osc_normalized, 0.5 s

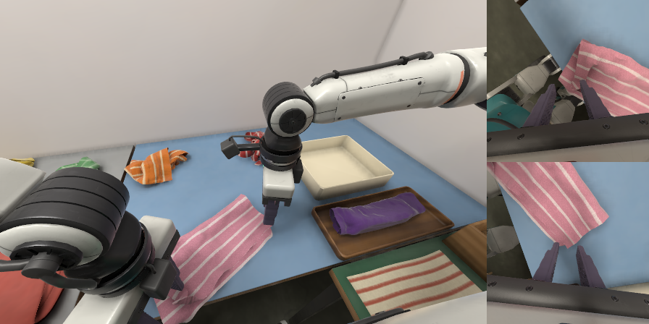R 361 -141 69, 0 0 -100, 93 -35 0, 36. L 243 89 54, -7 0 -100, 90 -44 -6, 50. Base. Head -15 42. Camera 151 -22 438, 72 -19 -67, -26 -97 0

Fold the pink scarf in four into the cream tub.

[-0.030, 0.039, -0.209, -0.001, 0.001, -0.094, 0.44, 0.011, -0.036, -0.089, 0.000, 0.001, 0.075, 0.22, 0.000, 0.000, 0.000, 0.000, 0.000]
